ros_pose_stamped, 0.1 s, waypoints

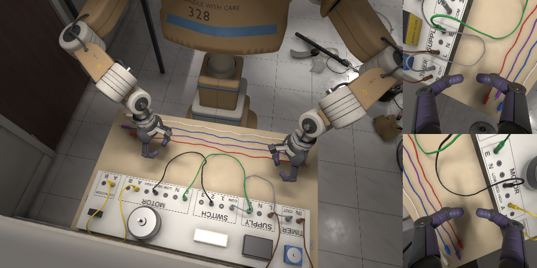R 469 -130 121, 18 17 -97, 91 -39 10, 21, tips 0 -19 130, 0 18 131. L 469 258 122, 24 -16 -96, -90 -41 -16, 21, tips 0 19 130, 0 -19 131. Base. Camera 764 99 890, -44 -12 -89, -20 98 -4
right_pose: {position: {x: 0.4691, y: -0.1297, z: 0.1208}, orientation: {x: -0.825, y: -0.551, z: -0.124, w: 0.023}}
right_gripper: {position: 0.0206}
right_thumb: {thumb_x: 0.0000, thumb_y: -0.0188, thumb_z: 0.1300}
right_index: {index_x: 0.0000, index_y: 0.0184, index_z: 0.1308}
left_pose: {position: {x: 0.4686, y: 0.2576, z: 0.1220}, orientation: {x: 0.825, y: -0.545, z: 0.147, w: 0.002}}
left_gripper: {position: 0.0213}
left_thumb: {thumb_x: 0.0000, thumb_y: 0.0191, thumb_z: 0.1298}
left_index: {index_x: 0.0000, index_y: -0.0188, index_z: 0.1309}
base: {forward: 0.0000, left: 0.0000, turn_left: 0.000}

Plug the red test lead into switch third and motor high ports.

right_pose: {position: {x: 0.4295, y: -0.1997, z: 0.1052}, orientation: {x: -0.803, y: -0.593, z: 0.009, w: -0.059}}
right_gripper: {position: 0.0211}
right_thumb: {thumb_x: 0.0000, thumb_y: -0.0189, thumb_z: 0.1301}
right_index: {index_x: 0.0000, index_y: 0.0183, index_z: 0.1308}
left_pose: {position: {x: 0.4291, y: 0.3058, z: 0.1044}, orientation: {x: 0.792, y: -0.606, z: 0.010, w: -0.075}}
left_gripper: {position: 0.0216}
left_thumb: {thumb_x: 0.0000, thumb_y: 0.0199, thumb_z: 0.1297}
left_index: {index_x: 0.0000, index_y: -0.0187, index_z: 0.1308}
base: {forward: 0.0001, left: -0.0005, turn_left: 0.000}
